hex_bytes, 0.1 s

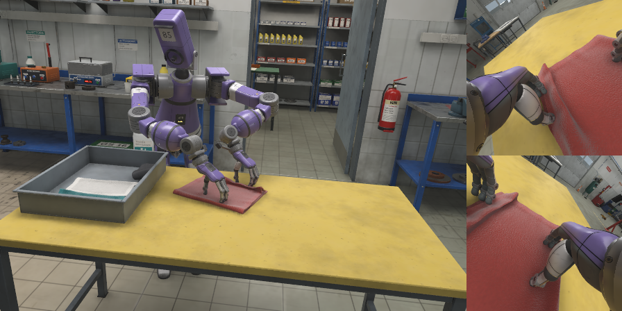R -41 633 1307, 3 100 0, 85 -2 -53, 80, tips 16 -1 125, 21 94 126, 4 94 125, -12 95 122. L 79 634 1446, -3 100 -9, -87 2 49, 48, tips 15 -15 124, 21 -78 125, 4 -78 125, -13 -79 122. Base. Camera 1453, 2 33 94, 100 -5 0

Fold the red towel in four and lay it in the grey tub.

7B68037FF8008008002C080080080080080080080080080080080080080080080080080080081A800800800800800800800800800800800800800800800
